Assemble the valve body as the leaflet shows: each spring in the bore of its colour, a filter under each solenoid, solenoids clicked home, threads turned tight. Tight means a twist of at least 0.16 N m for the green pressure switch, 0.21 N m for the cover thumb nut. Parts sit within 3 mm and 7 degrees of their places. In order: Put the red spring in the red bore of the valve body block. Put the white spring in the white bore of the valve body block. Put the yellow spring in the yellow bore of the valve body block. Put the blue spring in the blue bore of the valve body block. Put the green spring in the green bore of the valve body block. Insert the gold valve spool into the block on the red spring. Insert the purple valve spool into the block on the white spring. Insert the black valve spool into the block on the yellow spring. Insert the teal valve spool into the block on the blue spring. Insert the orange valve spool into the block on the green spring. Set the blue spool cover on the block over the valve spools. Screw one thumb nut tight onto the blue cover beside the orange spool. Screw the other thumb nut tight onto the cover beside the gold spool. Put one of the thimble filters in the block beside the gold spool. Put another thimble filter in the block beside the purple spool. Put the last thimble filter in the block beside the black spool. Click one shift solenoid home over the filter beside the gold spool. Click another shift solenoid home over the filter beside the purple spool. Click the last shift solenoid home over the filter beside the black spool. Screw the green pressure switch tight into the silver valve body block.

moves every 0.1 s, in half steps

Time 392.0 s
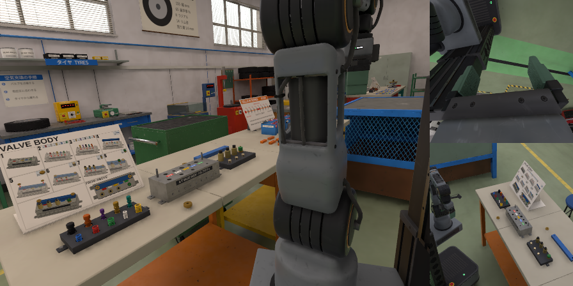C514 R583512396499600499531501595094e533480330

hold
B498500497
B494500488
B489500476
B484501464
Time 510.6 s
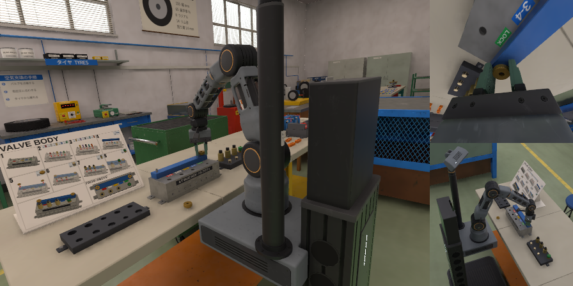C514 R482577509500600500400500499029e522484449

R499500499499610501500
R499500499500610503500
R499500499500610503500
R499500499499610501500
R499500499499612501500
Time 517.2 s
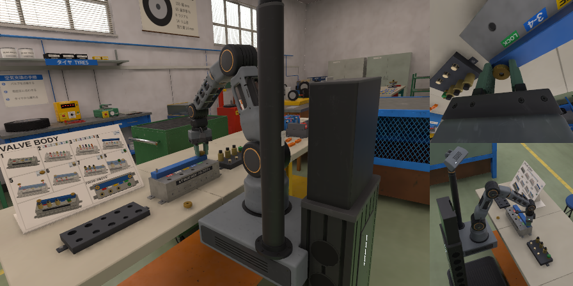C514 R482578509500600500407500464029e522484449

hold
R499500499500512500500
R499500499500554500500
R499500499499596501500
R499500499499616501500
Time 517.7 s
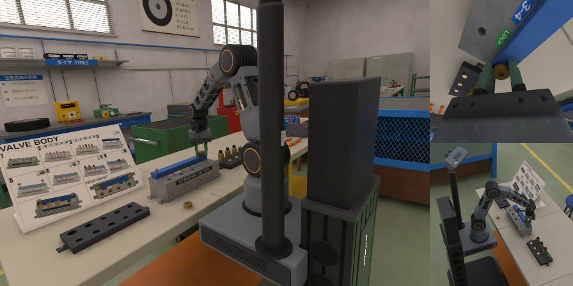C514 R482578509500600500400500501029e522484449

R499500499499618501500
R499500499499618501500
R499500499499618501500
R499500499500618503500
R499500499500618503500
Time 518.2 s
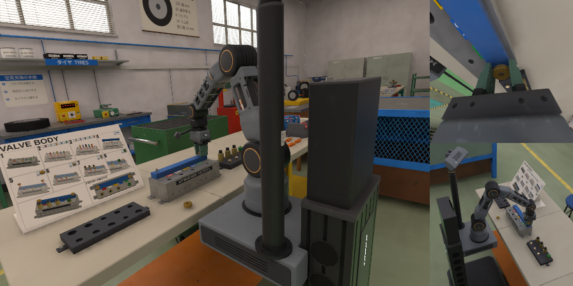C514 R482578509500600500456500590029e522484449

R499500499500618503500
R499500499499618501500
R499500499499620501500
R499500499499618501500
R499500499499618501500
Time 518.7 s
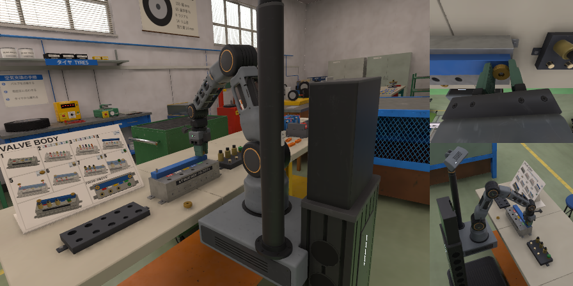C514 R482578509500600500561500580029e522484449

R499500499499618501500
R499500499499618501500
R499500499500618503500
R499500499500618503500
R499500499500618503500
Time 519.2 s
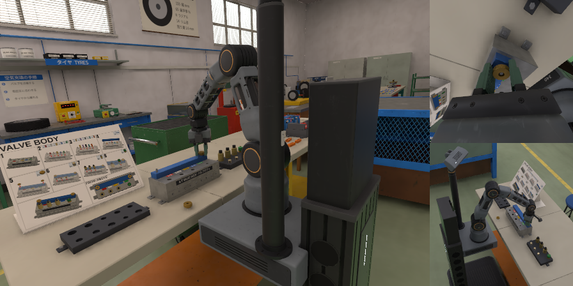C514 R482578509501600500598499481029e522484449

R499500499500618503500
R499500499500618503500
R499500499500616503500
R499500499500610503500
R499500499500586503500
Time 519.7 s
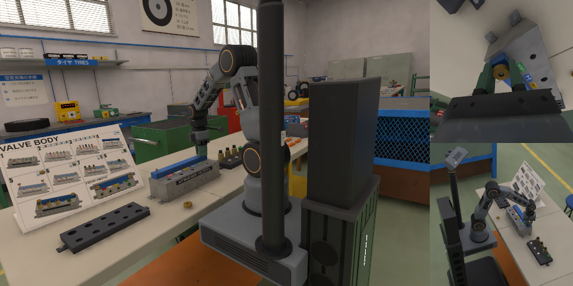C514 R482578509501600500530500405029e522484449

R499500499500560503500
R499500499501550501500
R499500499500548500500
R499500499500548500500
R500500500500544500500
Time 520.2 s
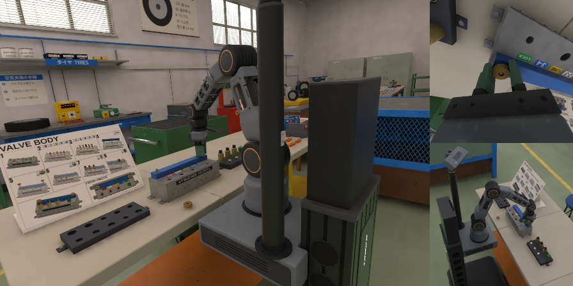C514 R482578509500600500480500402029e522484449

R500500500500526500500
hold
hold
R501500499500514500500
R501500499500526500500
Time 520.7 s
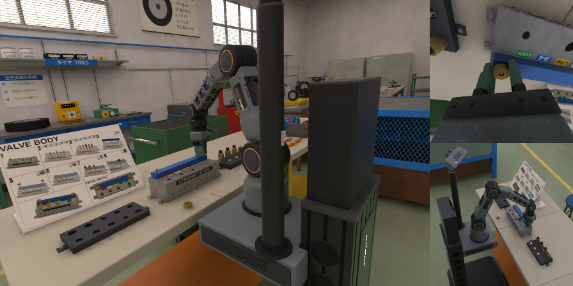C514 R482578509500600500467500406029e522484449

R501500499500520500500
hold
R499500499
hold
R499500499500502500510
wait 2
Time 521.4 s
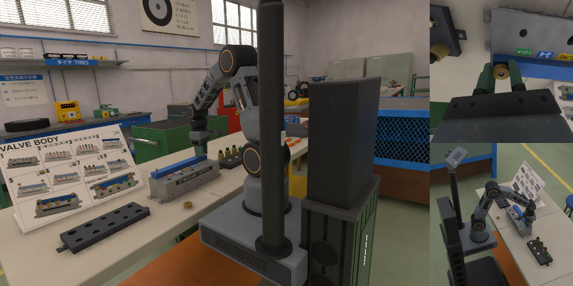C514 R482578509500600500459500409028e522484449

hold
hold
hold
R501496501
R500484500
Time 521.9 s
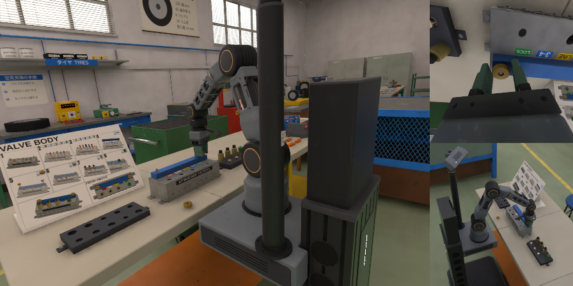C514 R482577509501600500459500409038e522484449

R500472500
R500464492500500500503
R498464482
R495478455500492500500
R490496430500484500500
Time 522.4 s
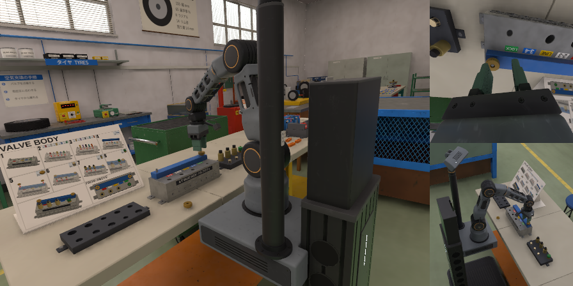C514 R481570502500600500462500407041e525481443

R488512411500478500500
R488520406500474500500
R487524403499470501500
R487526403499468501500
R486526404500466500500
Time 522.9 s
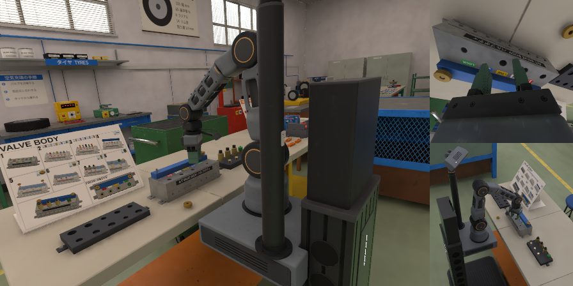C514 R477576476500600501488501401041e531479432

R486526404499466499500
R486526402497466500500
R486528402499466501500
R487530403499468501500
R488532406497470500500
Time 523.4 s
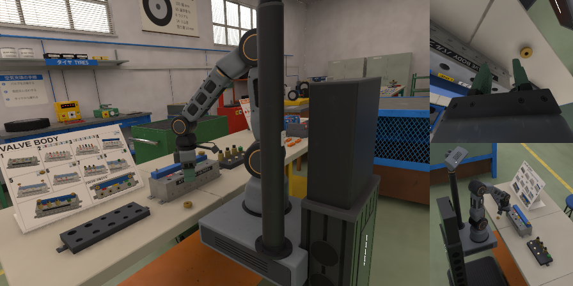C514 R474584449500600501520501402041e535479427

R488540414497476500500
R490546430499482499500
R492540455500488500500
R496532478
R500518492
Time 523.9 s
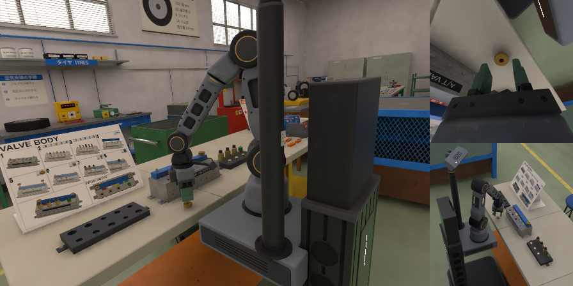C514 R472593436500600501532501405041e527479428

hold
hold
R499500501
hold
R497500500497492500500
R497498500495482503500
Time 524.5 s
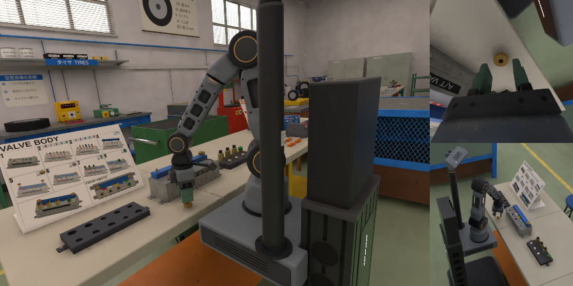C514 R472594436500600500534500406041e526479428

R496496499493472505500
R494496497493462505500
R493496499493454507500
R493496499491448510500
R491496498492446512500
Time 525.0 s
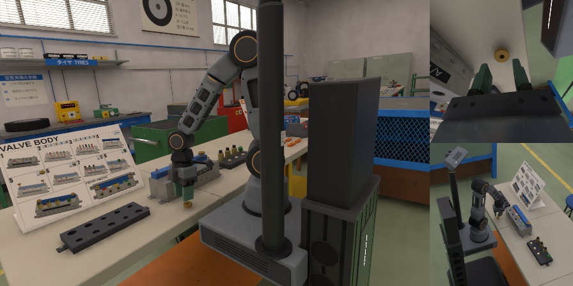C514 R470593436495600491566497425041e527479428

R489496498494446513500
R490496499495446514500
R490496499497446516500
R490498499497448516500
R492502500497452516500
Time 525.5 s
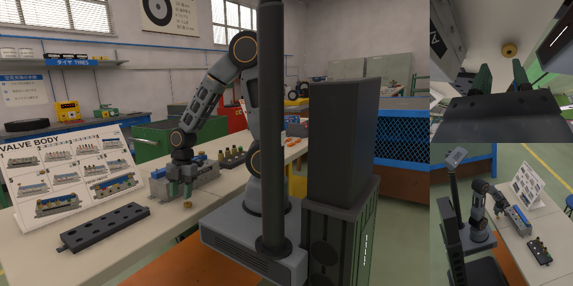C514 R467592435488598482594505467041e527479429

R494504500498460511500
R499506501499472510500
R510518498500484506500
R521532495
R517530493
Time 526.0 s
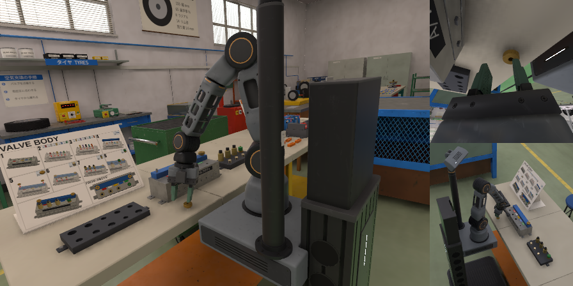C514 R469596435486597478599512489041e524480430

R505514497
R503504500
hold
hold
hold
